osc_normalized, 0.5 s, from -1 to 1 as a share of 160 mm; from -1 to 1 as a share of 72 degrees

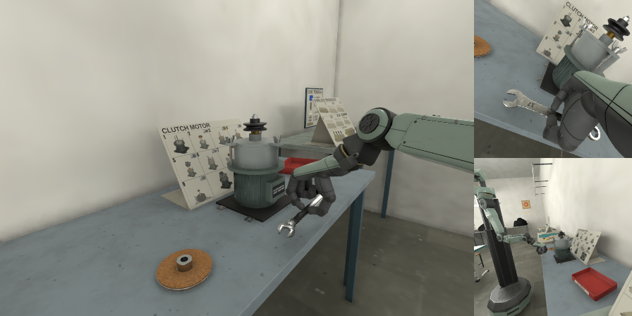R 475 434 59, -1 10 -99, 44 89 9, 4, tips 22 37 129, 25 67 131, 8 53 78, -14 51 70. Base. Camera -70 368 337, 88 41 -24, 41 -91 -4

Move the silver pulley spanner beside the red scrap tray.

[0.077, -0.155, 0.180, 0.004, -0.003, -0.086, 1.00, 0.000, 0.000, 0.000, 0.000, 0.000, 0.000, 0.000, 0.002, -0.006, 0.000, 0.006, -0.011, 0.000, 0.000, 0.000]
